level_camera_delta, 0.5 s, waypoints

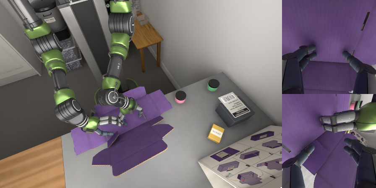R -186 678 261, 82 57 2, 54 -80 25, 78, tips 0 -48 146, 12 47 147, -12 47 147. L -110 733 334, 3 99 -12, 91 2 40, 67, tips 0 44 145, 12 -42 146, -12 -40 146. Base. Camera 753, -7 83 56, 100 8 0

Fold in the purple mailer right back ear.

R419472479502466487501t500499500i500500500m500500500 L500512503499500501485t500496501i500503501m500500500 B500500500
